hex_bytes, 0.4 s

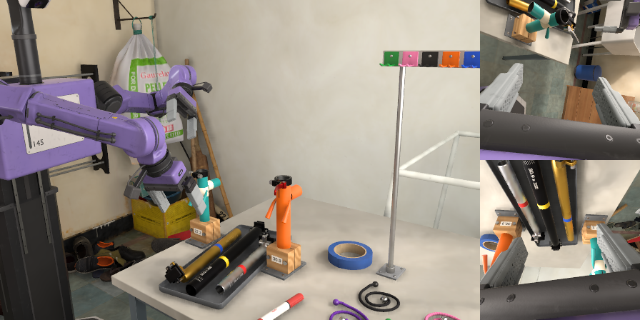R -148 384 986, 29 89 36, -88 10 46, 94. L -187 270 1366, 4 65 -76, -47 -66 -59, 94. Camera 576, -1 27 96, 100 3 0

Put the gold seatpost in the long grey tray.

done
